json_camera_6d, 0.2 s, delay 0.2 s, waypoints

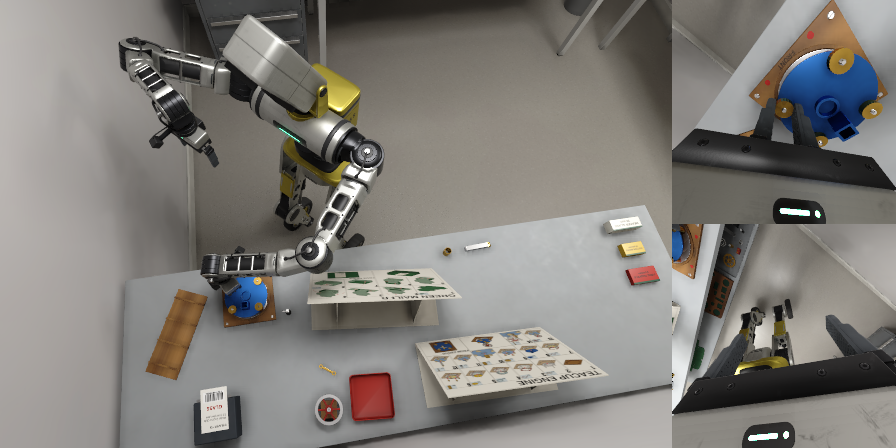R -398 -211 1148, -1 36 93, -80 -56 20, 110. L -339 192 1274, -1 36 93, 64 72 -27, 23. Base. Camera 1329, 2 -36 -93
{"right": {"position": [-0.398, -0.211, 1.148], "rotation": [-0.597, 0.745, -0.298, -0.802, -0.561, 0.205], "gripper": 0.110}, "left": {"position": [-0.339, 0.192, 1.274], "rotation": [0.766, -0.597, 0.237, 0.642, 0.718, -0.268], "gripper": 0.023}, "base": [0.000, 0.000, 0.000]}

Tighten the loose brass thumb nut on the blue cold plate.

{"right": {"position": [-0.398, -0.211, 1.148], "rotation": [-0.598, 0.744, -0.300, -0.802, -0.561, 0.206], "gripper": 0.110}, "left": {"position": [-0.339, 0.192, 1.273], "rotation": [0.946, -0.298, 0.130, 0.325, 0.886, -0.330], "gripper": 0.014}, "base": [0.000, 0.000, 0.000]}
